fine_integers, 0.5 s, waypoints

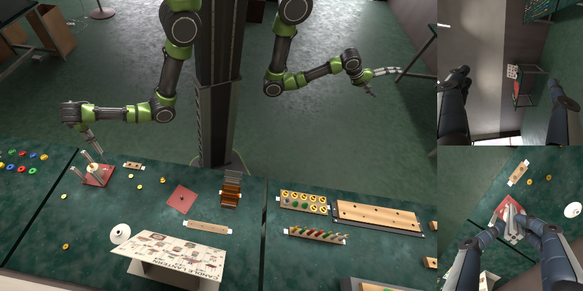R -7 -695 314, 1 0 -100, 97 25 1, 12, tips 0 -15 146, 12 15 146, -12 14 146. L 338 662 513, 49 86 -14, -7 -12 -99, 126, tips 0 75 145, 12 -74 147, -12 -74 147. Base. Camera 818 -401 1176, -53 24 -81, 38 92 3
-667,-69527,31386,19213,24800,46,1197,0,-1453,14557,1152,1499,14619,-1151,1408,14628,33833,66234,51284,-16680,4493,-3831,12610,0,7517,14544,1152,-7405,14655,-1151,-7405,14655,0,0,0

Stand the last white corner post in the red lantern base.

-1794,-70557,31055,19402,24683,-97,0,0,-693,14306,1151,946,14427,-1151,657,14351,33864,66277,51252,-16703,4492,-3825,12610,0,7519,14542,1152,-7410,14652,-1152,-7410,14652,0,-20,1
